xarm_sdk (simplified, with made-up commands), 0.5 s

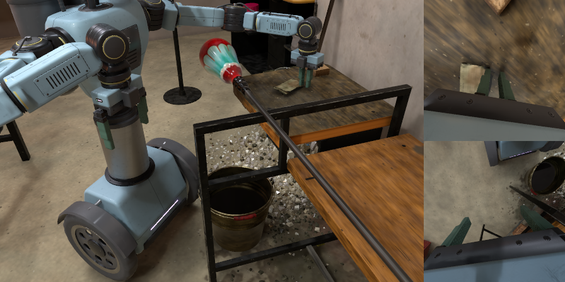R 330 -268 800, 0 0 -100, 0 100 0, 110. L 529 474 637, 1 0 -100, 96 -27 1, 19. Camera 872 -758 1230, -44 70 -56, 86 50 -6
right.set_servo_cartesian([330.3, -267.7, 799.5, -180.0, 0.0, -180.0])
right.set_gripper_position(850)
left.set_servo_cartesian([528.7, 474.3, 636.6, 179.3, 0.1, 74.4])
left.set_gripper_position(144)

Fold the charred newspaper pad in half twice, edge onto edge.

left.set_servo_cartesian([528.8, 474.3, 630.0, 179.3, 0.1, 74.4])
